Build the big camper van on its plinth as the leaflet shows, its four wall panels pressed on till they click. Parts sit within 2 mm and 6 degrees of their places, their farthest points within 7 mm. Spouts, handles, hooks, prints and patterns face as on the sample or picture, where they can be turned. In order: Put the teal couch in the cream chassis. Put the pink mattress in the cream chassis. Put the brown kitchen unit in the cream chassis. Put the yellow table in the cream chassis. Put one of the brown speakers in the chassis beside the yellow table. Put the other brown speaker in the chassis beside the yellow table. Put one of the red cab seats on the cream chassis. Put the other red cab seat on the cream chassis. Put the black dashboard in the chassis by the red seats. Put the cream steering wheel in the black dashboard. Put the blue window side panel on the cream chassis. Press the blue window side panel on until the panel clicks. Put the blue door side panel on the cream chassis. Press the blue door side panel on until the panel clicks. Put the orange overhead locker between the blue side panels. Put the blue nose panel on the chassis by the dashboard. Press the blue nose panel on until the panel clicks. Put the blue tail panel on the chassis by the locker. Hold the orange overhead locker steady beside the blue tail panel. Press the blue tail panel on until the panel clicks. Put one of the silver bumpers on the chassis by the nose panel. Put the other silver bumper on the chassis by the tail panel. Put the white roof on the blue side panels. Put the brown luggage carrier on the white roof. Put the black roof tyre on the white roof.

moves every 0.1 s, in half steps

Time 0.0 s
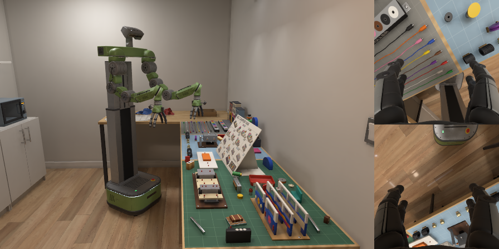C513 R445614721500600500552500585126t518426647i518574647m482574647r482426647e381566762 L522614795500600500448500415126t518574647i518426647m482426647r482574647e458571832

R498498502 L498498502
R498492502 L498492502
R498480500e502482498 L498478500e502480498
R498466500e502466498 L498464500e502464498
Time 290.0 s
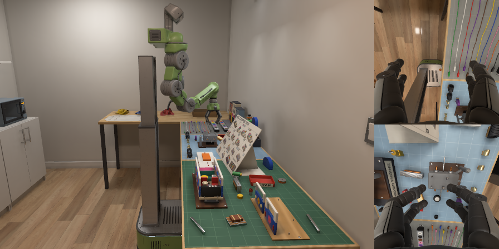C513 R551607711502600500401502487041t518472647i518528646m482528647r482472646e500565656 L475602825500600499600500505126t518574647i518426647m482426647r482574647e480564752

R562500602504486492500
R560512599504486492500
R556532593504486492500
R540568568504486492500
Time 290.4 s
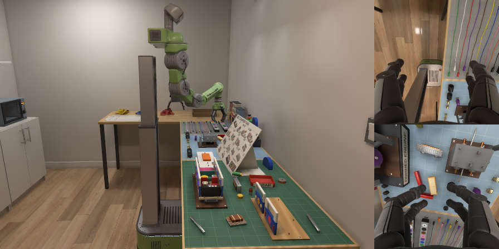C513 R565611733507600501403507476041t518472647i518528646m482528647r482472646e512560673 L475602825500600499600500505126t518574647i518426647m482426647r482574647e480564752

R524598541504488492500
R509606515506490494500
R500596502506492494500
R496572494
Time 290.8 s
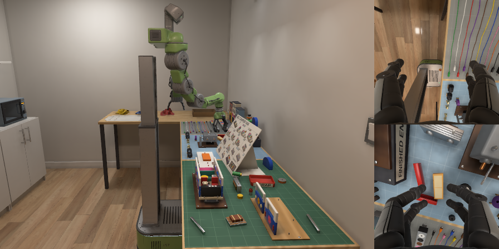C513 R568632739510599503405511469041t518472647i518528646m482528647r482472646e514562676 L475602825500600499600500505126t518574647i518426647m482426647r482574647e480564752

R496544496
R498520498
hold
hold
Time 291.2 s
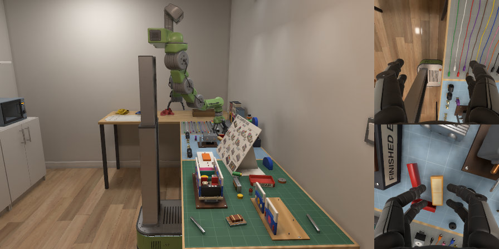C513 R568638739511599504406512469041t518472647i518529646m482528647r482472646e514563676 L475602825500600499600500505126t518574647i518426647m482426647r482574647e480564752

hold
hold
hold
R496498496
hold
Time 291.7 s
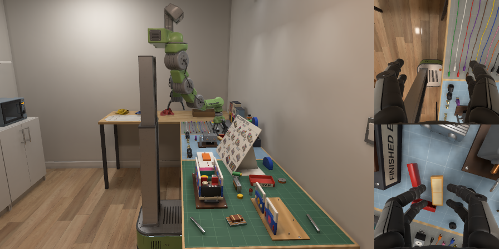C513 R568638738512599504406512469041t518472647i518529646m482528647r482472646e514564676 L475602825500600499600500505126t518574647i518426647m482426647r482574647e480564752

R498498498500498500500
hold
hold
hold
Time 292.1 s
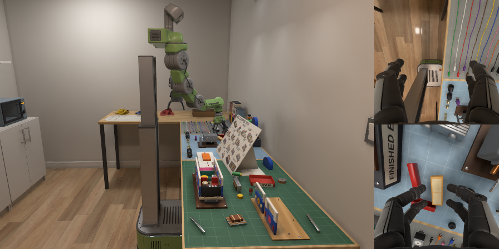C513 R568638739511599504406512468041t518472647i518529646m482528647r482472646e514564676 L475602825500600499600500505126t518574647i518426647m482426647r482574647e480564752

R498510502
R500522506
R502532506
R502538504
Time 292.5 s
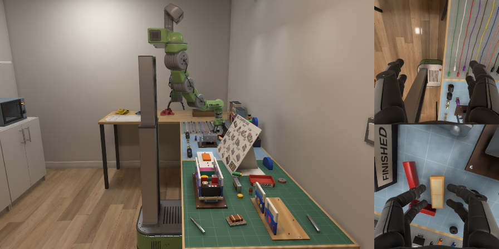C513 R569643740511599504406512468041t518472647i518529646m482528647r482472646e515562678 L475602825500600499600500505126t518574647i518426647m482426647r482574647e480564752

R500532502
R498520500
R498508498
hold
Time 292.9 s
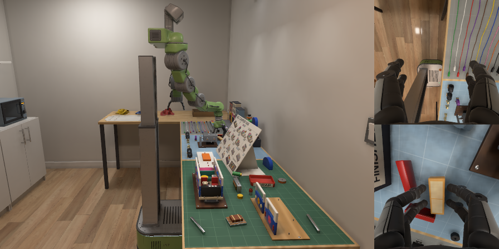C513 R569647740511599504406512468041t518472647i518529646m482528647r482472646e516562679 L475602825500600499600500505126t518574647i518426647m482426647r482574647e480564752

R498498496
hold
Rt500503500i500497500m500497500r500502500
Rt500505500i500495500m500495500r500504500
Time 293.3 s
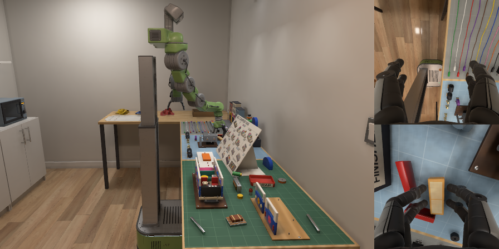C513 R569647740511599504406512468038t518473647i518527646m482527647r482473646e516562679 L475602825500600499600500505126t518574647i518426647m482426647r482574647e480564752

Rt500505500r500504500
Rt500504500i500495500m500495500r500504500
Rt500501500i500499500m500499500r500501500
Rt500513496i500482494m500482494r500517495
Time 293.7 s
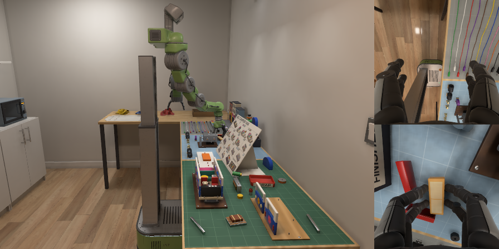C513 R569647740511599504406512468030t518477647i518523647m482523647r482476646e516562679 L475602825500600499600500505126t518574647i518426647m482426647r482574647e480564752

Rt500524490i500468485m500468485r500532486
Rt500526488i500465482m500465482r500535483
Rt500521490i500470486m500471486r500529487
Rt500518493i500474489m500475489r500524490
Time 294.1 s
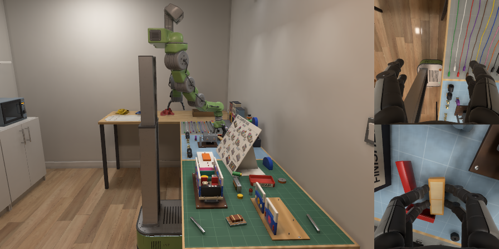C513 R569647740511599504406512468026t518480646i518522646m482521646r482479646e516562679 L475602825500600499600500505126t518574647i518426647m482426647r482574647e480564752

Rt500516494i500476491m500477491r500522492
R498496498t500515495i500478492m500478492r500520493
R498482498t500514495i500479492m500479492
R498460498m500480493r500519493
R500430498t500513495i500481493m500481493r500518494
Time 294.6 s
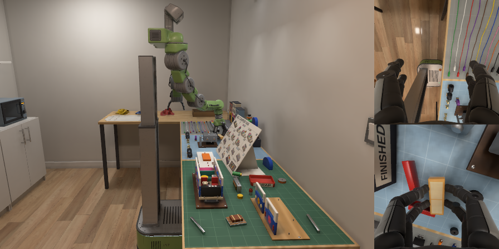C513 R569642740511599504406512468026t518479646i518522646m482521646r482479646e515562678 L475602825500600499600500505126t518574647i518426647m482426647r482574647e480564752

R498404498m500482493r500517494
R498388498t500512495i500482493
R498388498t500512496i500482494m500482494r500516494
R500398498
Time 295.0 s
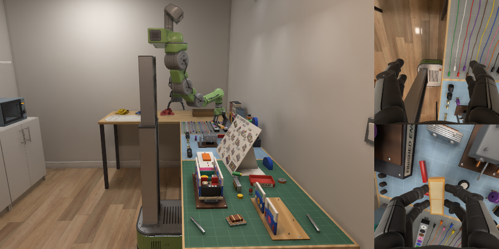C513 R569619740512599505406513468027t518479646i518522646m482521646r482479646e514561676 L475602824500600499600500505126t518574647i518426647m482426647r482574647e480564752

R500414500t500514495i500480493m500480493r500518493
R498440498
R498462498
R498482498m500481493
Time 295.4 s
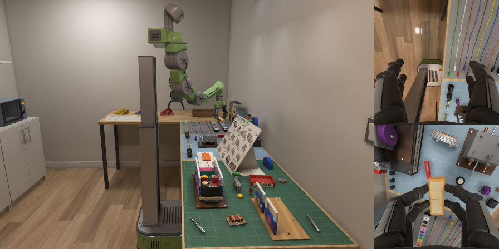C513 R569607740512599504406512468027t518479646i518522646m482521646r482479646e515558677 L475602825500600499600500505126t518574647i518426647m482426647r482574647e480564752

hold
hold
hold
B499497500
B498492500
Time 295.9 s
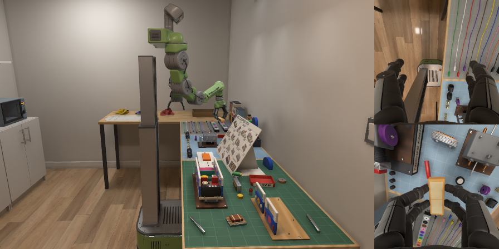C513 R569607740511599504406512468027t518479646i518522646m482521646r482479646e515558677 L475602824500600499600500505126t518574647i518426647m482426647r482574647e480564752

R498496496 B497486500
B495480500
B494473500
B493468500
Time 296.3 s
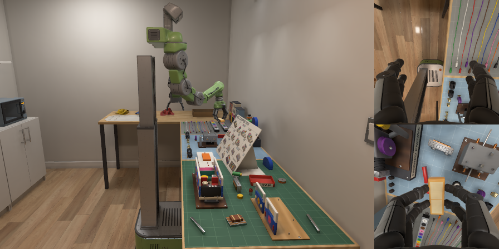C513 R567607732511599504406512468027t518479646i518522646m482521646r482479646e513558668 L473602816500600499600500505126t518574647i518426647m482426647r482574647e478564743

B491463500
B490458500
B489453500
B488450500
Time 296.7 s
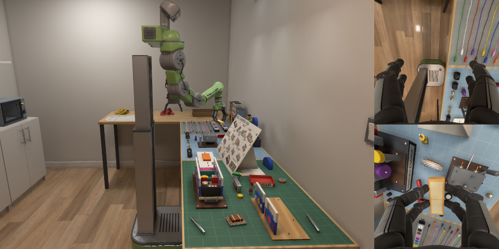C513 R564607714511599504406512468027t518479646i518522646m482521646r482479646e510558651 L470602798500600499600500505126t518574647i518426647m482426647r482574647e475564725

B487446500
R498498496 B486442500
B485438499
B484435499
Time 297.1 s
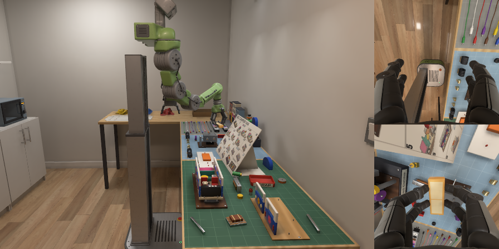C513 R558607689511599504406512468027t518479646i518522646m482521646r482479646e504558626 L465602773500600499600500505126t518574647i518426647m482426647r482574647e470564701

B484432500
B484431500
B483429500
B483428500
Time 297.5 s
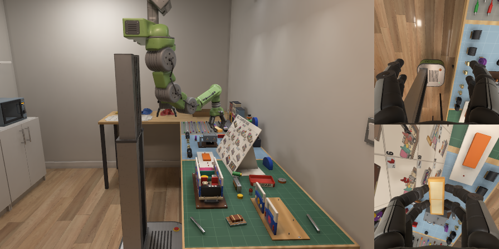C513 R552607658511599504406512468027t518479646i518522646m482521646r482479646e498558595 L459602743500600499600500505126t518574647i518426647m482426647r482574647e464564670

B483428500
B483428500
B483428500
B483428500
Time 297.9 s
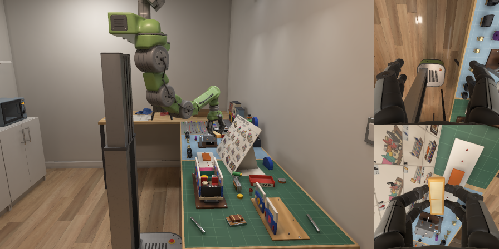C513 R546607627511599504406512468027t518479646i518522646m482521646r482479646e492558564 L452602711500600499600500505126t518574647i518426647m482426647r482574647e457564639

B483430500
B484433499
B485435499
B485438500
